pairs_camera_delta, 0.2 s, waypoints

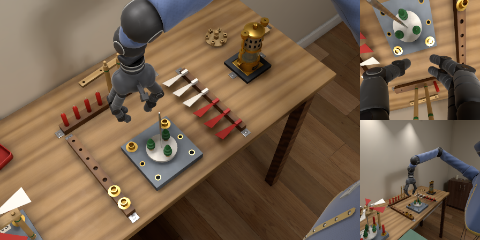R -120 -30 1194, -3 57 82, -93 28 -23, 41, tips 0 -33 177, 15 31 178, -15 31 178. Base. Camera 1972, 0 -55 -84

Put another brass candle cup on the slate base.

position x=-46 y=+74 z=-54 rotation rx=-0.3 ry=-0.3 rz=+0.3 grip=+1 thumb thumb_x=+0 thumb_y=+0 thumb_z=+0 index index_x=+0 index_y=+0 index_z=+0 middle middle_x=+0 middle_y=+0 middle_z=+0 | base forward=+0 left=+0 turn_left=+0.0
